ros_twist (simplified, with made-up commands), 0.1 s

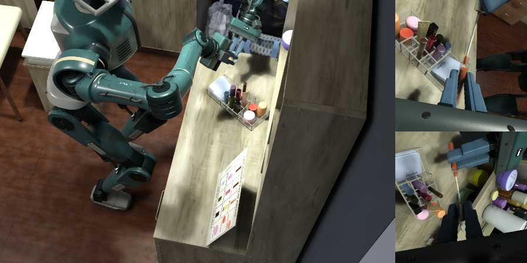R 464 45 228, 54 39 -75, 36 69 62, 12. L 457 120 156, -29 -70 -65, -94 9 32, 12. Base. Camera 556 -1139 1722, -9 51 -86, 98 18 1

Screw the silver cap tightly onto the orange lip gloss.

right_twist: {linear: {x: -0.010, y: 0.040, z: -0.040}, angular: {x: 0.00, y: 0.00, z: 0.00}}
right_gripper: {position: 0.000}
left_twist: {linear: {x: 0.010, y: -0.041, z: 0.040}, angular: {x: 0.00, y: 0.00, z: 0.00}}
left_gripper: {position: 0.000}
cmd_vel: {linear: {x: 0.000, y: 0.000}, angular: {z: 0.00}}
